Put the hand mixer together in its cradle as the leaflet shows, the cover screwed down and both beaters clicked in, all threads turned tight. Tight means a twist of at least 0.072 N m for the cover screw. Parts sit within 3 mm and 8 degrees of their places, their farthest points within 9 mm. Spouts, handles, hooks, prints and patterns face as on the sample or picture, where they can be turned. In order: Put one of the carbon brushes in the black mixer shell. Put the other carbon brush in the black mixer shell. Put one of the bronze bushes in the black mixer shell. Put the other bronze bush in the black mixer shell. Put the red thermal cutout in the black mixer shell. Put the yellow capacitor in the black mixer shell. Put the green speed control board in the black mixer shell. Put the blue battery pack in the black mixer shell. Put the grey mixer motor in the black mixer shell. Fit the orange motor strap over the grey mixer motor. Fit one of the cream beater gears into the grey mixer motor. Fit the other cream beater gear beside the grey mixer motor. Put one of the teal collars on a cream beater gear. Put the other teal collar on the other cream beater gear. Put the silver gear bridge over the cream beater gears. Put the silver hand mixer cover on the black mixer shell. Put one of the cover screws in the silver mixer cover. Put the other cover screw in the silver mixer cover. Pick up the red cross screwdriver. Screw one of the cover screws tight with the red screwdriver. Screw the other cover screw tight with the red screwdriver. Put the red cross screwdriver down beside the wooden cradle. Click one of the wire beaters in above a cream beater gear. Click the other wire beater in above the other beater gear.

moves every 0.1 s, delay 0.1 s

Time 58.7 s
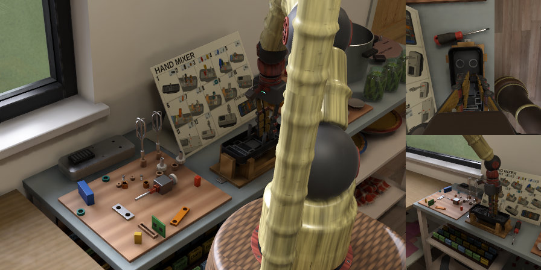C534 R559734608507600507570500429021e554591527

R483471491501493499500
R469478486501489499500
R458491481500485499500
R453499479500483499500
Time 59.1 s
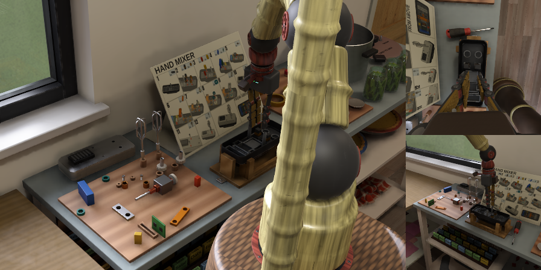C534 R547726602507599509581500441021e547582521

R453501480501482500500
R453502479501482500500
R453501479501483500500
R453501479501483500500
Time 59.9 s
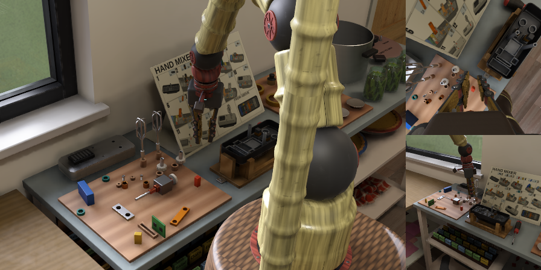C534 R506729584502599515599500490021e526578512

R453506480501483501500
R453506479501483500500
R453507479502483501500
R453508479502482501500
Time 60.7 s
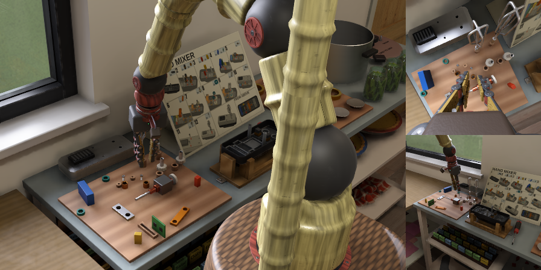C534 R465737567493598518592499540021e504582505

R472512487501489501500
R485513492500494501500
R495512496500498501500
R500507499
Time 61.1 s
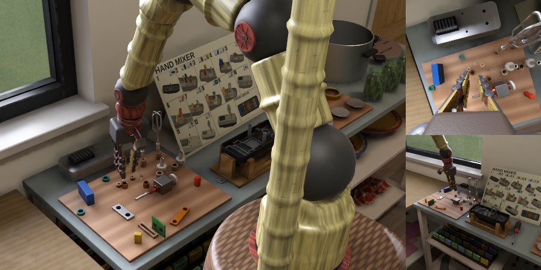C534 R457743563491598518587499549021e499587504

hold
hold
hold
hold
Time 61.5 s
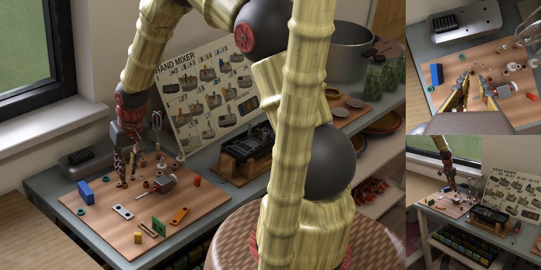C534 R457744563490598518587500549021e499588505

hold
R501499499
hold
hold
hold
R501498500
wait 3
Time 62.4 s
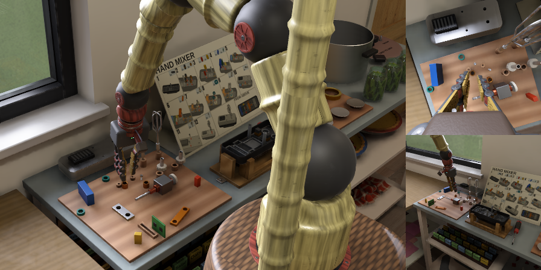C534 R457744563490598518587500549021e499588505

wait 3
R499505500500499500513
R498512501
R497518503
R497518504501500501500
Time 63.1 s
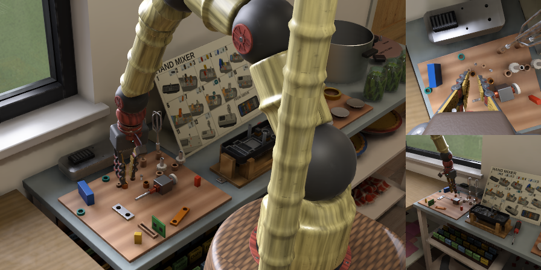C534 R456749564490598518587500550024e498592507

R498516502
R499511501
R500504500
hold
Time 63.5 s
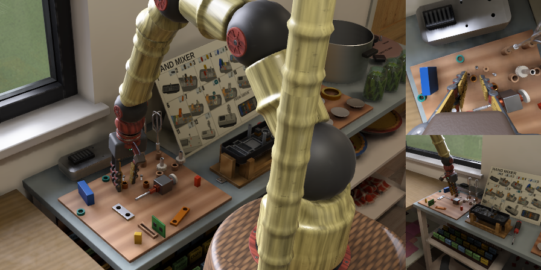C534 R456755565490598518587500550034e496597508

hold
hold
R500499500500500500475
hold
R501498499
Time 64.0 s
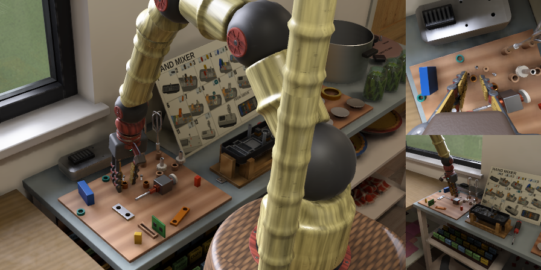C534 R456755565489598518587500550034e496597508

hold
hold
hold
hold
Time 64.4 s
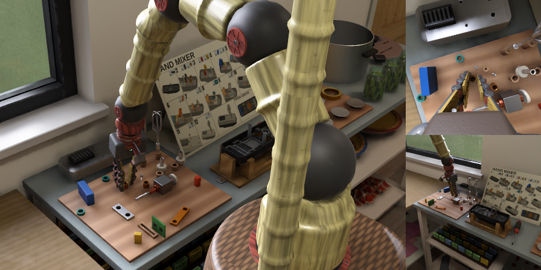C534 R456755565489598518587500550016e496597508

hold
hold
hold
hold
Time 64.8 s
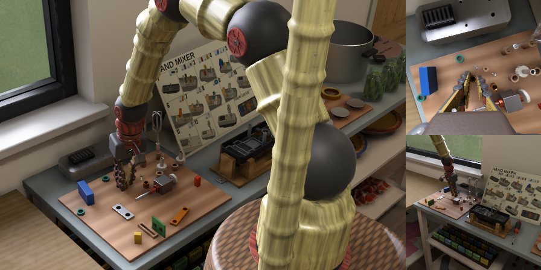C534 R456755565490598518587500550015e496597508

hold
R501490500
R503482501
R513475506500498500500
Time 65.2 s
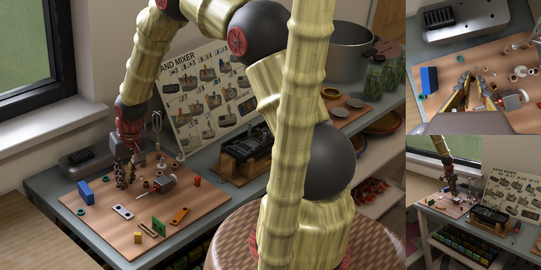C534 R456752566489598518587500550015e497594508

R525473511500497500500
R537474517500495500500
R544479521499494500500
R547481523499494500500
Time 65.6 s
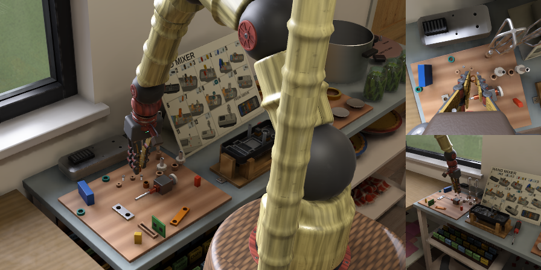C534 R470742573488598517583500556015e508586510

R547480523500493499500
R547480522501493499500
R546481522501494499500
R546482522500494499500
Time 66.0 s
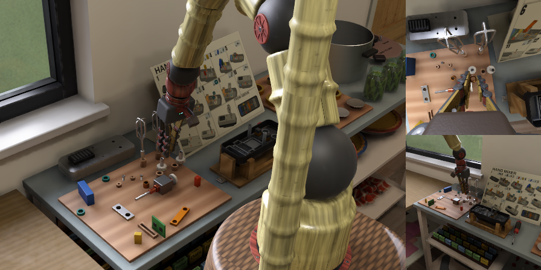C534 R490734583486598516577500564015e522582513

R546483522500493499500
R547484523500493500500
R548485523500494500500
R548487523500494499500
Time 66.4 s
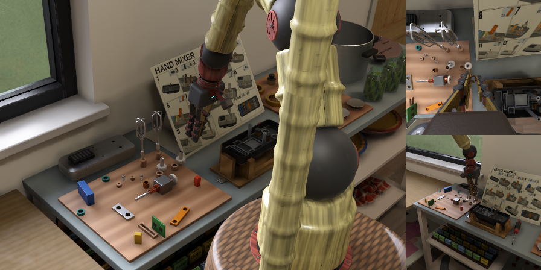C534 R510728594484598514570501571015e536580516

R548489523501493499500
R548490523501493499500
R548491522501494500500
R548491523500494500500
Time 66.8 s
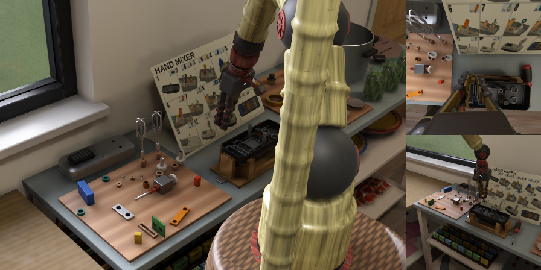C534 R531724605483598513563500578015e548583520

R548493523500493499500
R548494523501493499500
R545495522501494499500
R537501517501495500500
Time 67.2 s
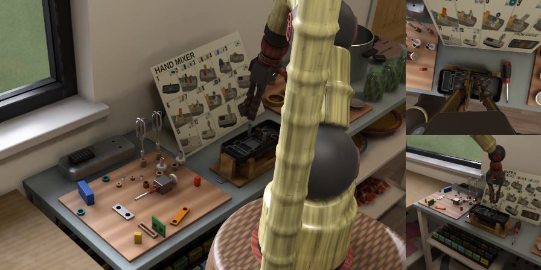C534 R551722616482598511554501584015e559589525

R528507512501496500500
R518513507
R510514504501499499500
R505517501
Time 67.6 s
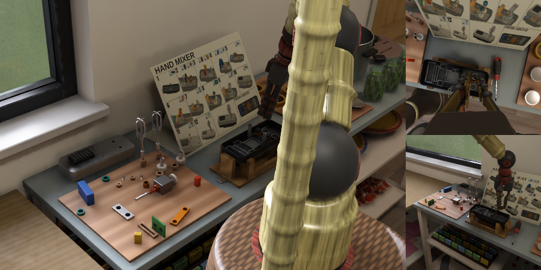C534 R560728621482598510551500586015e564597529

R503517500
R502516499500500500500
R501513499
R500507498
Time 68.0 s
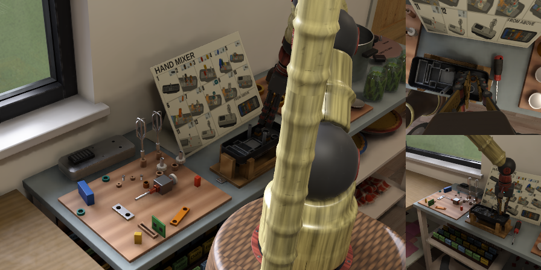C534 R561735621482598510551500586015e565602531

Re501502509
hold
R500498498
hold
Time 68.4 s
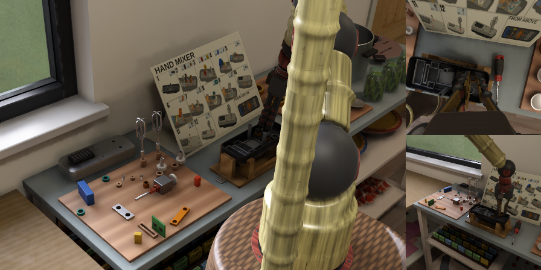C534 R561736621482598511551500586015e565602532

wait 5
R499497498
hold
hold
hold
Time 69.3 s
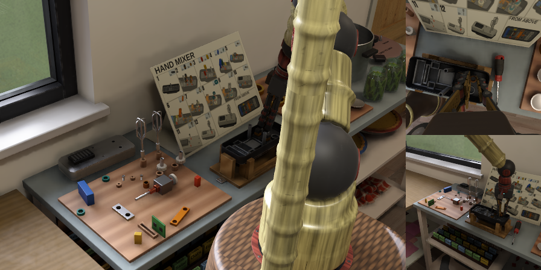C534 R561736621482598510551500586015e565602532

hold
hold
R500498498
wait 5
R501501498
R502504498
R501506498
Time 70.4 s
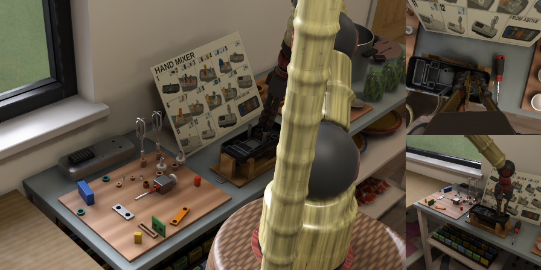C534 R561737621482598510551500586015e565603532

R500505499
R500505499
R500506498
hold
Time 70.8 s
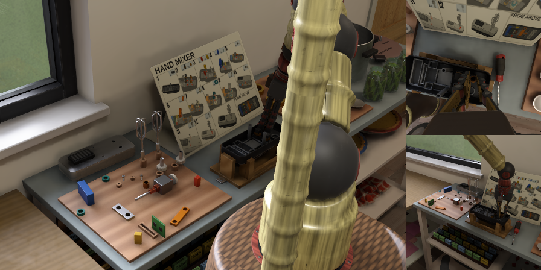C534 R561739621482598511551500586015e565604533

hold
R500504498
R500500497
hold
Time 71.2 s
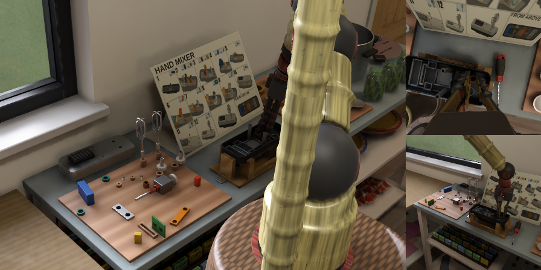C534 R561739622482598511551500586015e565604533

R500499497
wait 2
R500498497500500500510
R500497497500500500508
R500496498
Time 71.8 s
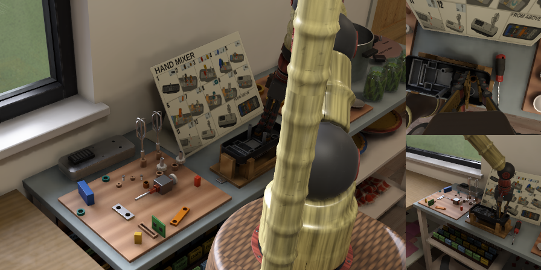C534 R561739621482598511551500586015e565604532

hold
hold
hold
hold
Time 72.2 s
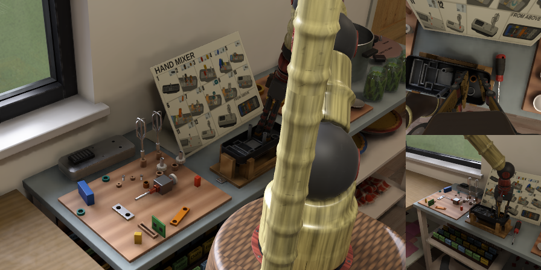C534 R561738621482598511551500586025e565603532

hold
hold
hold
hold
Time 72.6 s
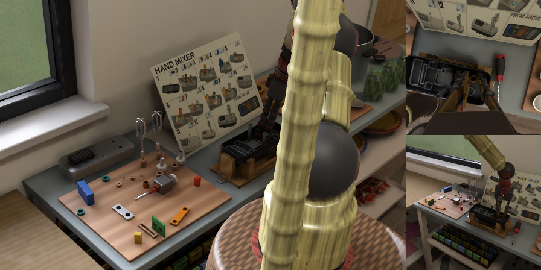C534 R561739621482598511551500586023e565604532

hold
R500493498500499499500
R500488498499498499500
R499487499498495497500
R499490499497491494500
R498493500496489492500
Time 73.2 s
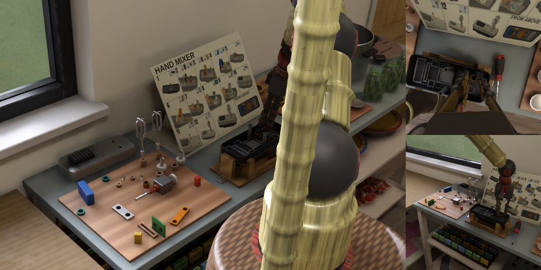C534 R561735621485599508546500589023e563602532

R498495500496488491500
R498497499497489491500
R499498499498491493500
R499503498498494495500
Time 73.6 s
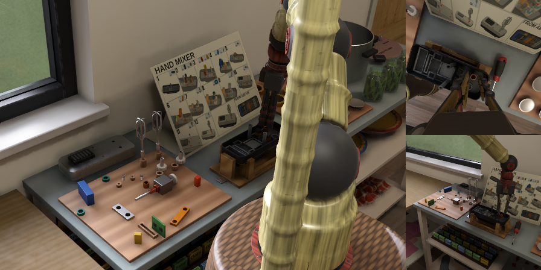C534 R560734622497600501530500595023e558604534

R500508498
hold
R500500499
hold
